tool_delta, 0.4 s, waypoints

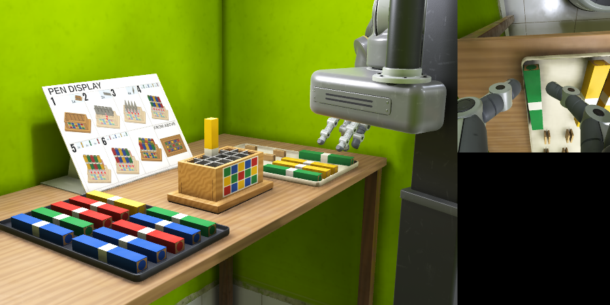R 365 359 1582, -13 99 6, -66 -4 -75, 34, tips 0 -30 176, 30 123 158, 0 27 178, -30 125 157. Base. Camera 433, 0 24 97, 100 0 0

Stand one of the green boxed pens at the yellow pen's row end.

R503500525500500501497t500502499i500501499m500499499r500499500
